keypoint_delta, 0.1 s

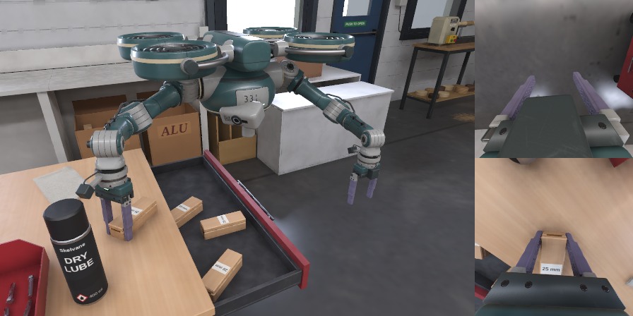R -293 505 581, -4 99 -10, -91 0 41, 47. L 431 634 903, 0 100 0, -90 0 -43, 80. Camera 1412, 0 46 89, 100 1 0

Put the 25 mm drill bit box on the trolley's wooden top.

R500501500522500490478500510 L500500501
